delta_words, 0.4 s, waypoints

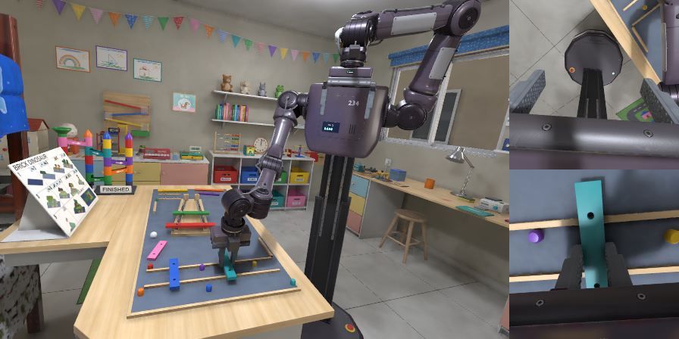R -44 440 693, -7 98 19, 94 0 33, 25. L 255 -39 730, 0 100 0, -91 0 41, 110. Base. Camera 484, 2 20 98, 100 -10 0

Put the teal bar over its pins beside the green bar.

R left 32 up 37 away 61 ccw 15 close 25 L away 1 tipaway 0 B500500500
